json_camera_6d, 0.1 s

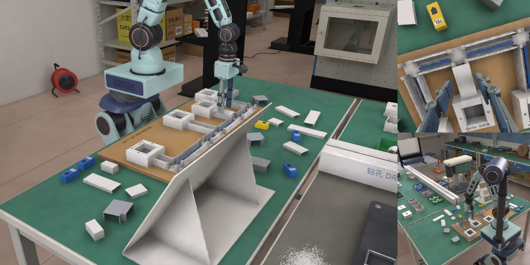R 105 -109 1447, -2 90 44, -53 37 -76, 55. Base. Camera 613, 2 -89 -45
{"arm": {"position": [0.105, -0.109, 1.447], "rotation": [0.846, 0.249, -0.472, -0.533, 0.366, -0.762], "gripper": 0.055}, "base": [0.000, 0.000, 0.000]}

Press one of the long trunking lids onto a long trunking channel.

{"arm": {"position": [0.136, -0.131, 1.446], "rotation": [0.801, 0.277, -0.531, -0.598, 0.346, -0.723], "gripper": 0.055}, "base": [0.000, 0.000, 0.000]}
